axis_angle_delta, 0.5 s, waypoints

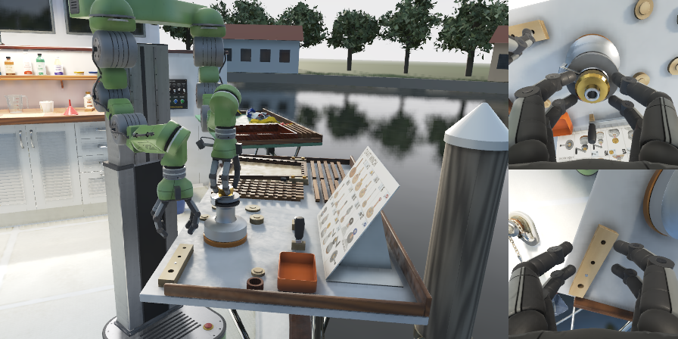R 463 -271 85, 0 0 -100, 49 87 1, 53, tips 18 -34 147, 18 34 147, -18 34 146, -18 -34 147. L 475 -95 168, 0 1 -100, -40 91 0, 45, tips 18 30 146, 18 -30 146, -18 -30 147, -18 30 146. Base. Camera 1275 -889 549, -63 73 -28, 75 66 2

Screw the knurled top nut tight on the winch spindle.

right position: 0.0 0.0 0.0; rotation: -0.48 0.88 0.00 0.5; gripper: 5.3; thumb: 0.0 0.0 0.0; index: 0.0 0.0 0.0; middle: 0.0 0.1 0.0; ring: 0.0 0.0 -0.1
left position: 0.0 0.0 0.0; rotation: -0.01 -0.01 1.00 37.0; gripper: 1.7; thumb: 0.0 -1.2 -0.2; index: 0.0 1.7 -0.3; middle: 0.0 1.7 -0.4; ring: 0.0 -1.7 -0.3
base: 0.0 0.0 0.0
